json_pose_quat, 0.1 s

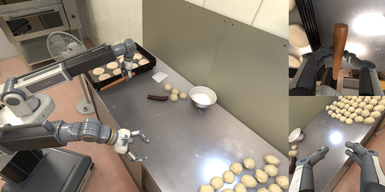R 817 52 202, 73 26 -63, 7 -95 -31, 41, tips 0 -30 146, 12 29 146, -12 29 146. L 534 567 115, -17 -2 -99, 72 -69 -11, 21, tips 0 22 145, 12 -15 146, -12 -16 146. Camera 904 -268 854, -19 67 -72, 96 28 0
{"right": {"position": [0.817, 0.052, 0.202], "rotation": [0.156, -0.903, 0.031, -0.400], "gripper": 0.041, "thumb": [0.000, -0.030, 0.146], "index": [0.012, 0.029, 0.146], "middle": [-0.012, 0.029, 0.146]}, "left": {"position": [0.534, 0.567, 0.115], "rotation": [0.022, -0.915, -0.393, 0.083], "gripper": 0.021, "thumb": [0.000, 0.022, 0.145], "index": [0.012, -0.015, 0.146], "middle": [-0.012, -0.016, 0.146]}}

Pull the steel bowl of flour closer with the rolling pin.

{"right": {"gripper": 0.042, "thumb": [0.000, -0.029, 0.145]}, "left": {"position": [0.553, 0.573, 0.158], "rotation": [0.035, -0.921, -0.386, 0.025], "gripper": 0.006, "thumb": [0.000, 0.001, 0.136], "index": [0.012, 0.001, 0.140], "middle": [-0.012, 0.000, 0.139]}}
